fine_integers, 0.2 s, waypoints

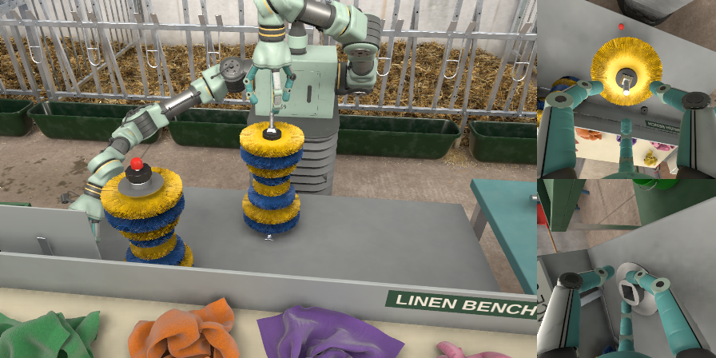R 662 -571 23, 66 -28 -69, -41 64 -65, 44, tips 0 -28 147, 7 3 147, -47 27 150. L 476 -42 395, 2 1 -100, -73 68 -1, 74, tips 0 45 147, 39 -23 147, -38 -23 146. Base. Camera 1411 49 807, -82 -9 -57, -11 99 0
66233,-57104,2299,-8793,23003,-7264,4395,0,-2819,14677,744,326,14712,-4652,2664,15008,47644,-4192,39543,-12485,28610,-13,7389,0,4515,14691,3915,-2267,14681,-3825,-2264,14614,0,0,0

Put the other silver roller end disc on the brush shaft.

66228,-57126,2303,-8791,23006,-7266,2853,0,-2844,14652,645,526,14612,-3852,2264,15008,47638,-4201,39543,-12484,28608,-12,7417,0,4513,14696,3899,-2271,14689,-3856,-2284,14618,-2,6,4
